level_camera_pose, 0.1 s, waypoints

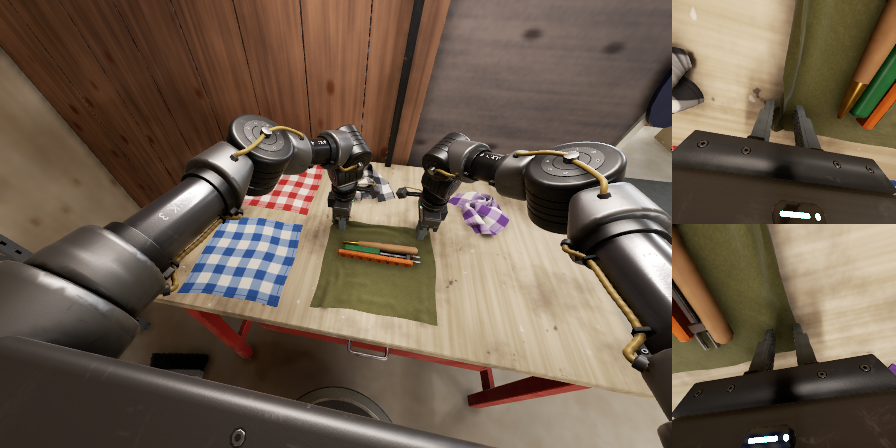R 258 617 479, 0 100 0, 18 -1 98, 25. L 23 617 516, 0 100 0, -18 0 -98, 27. Base. Camera 1452, 0 77 64, 100 0 0
R565654370500600500518499598025 L506654379500600500482500402027 B500500500

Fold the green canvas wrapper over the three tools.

R565655370500600501518499598025 L506655379500600501482501402027
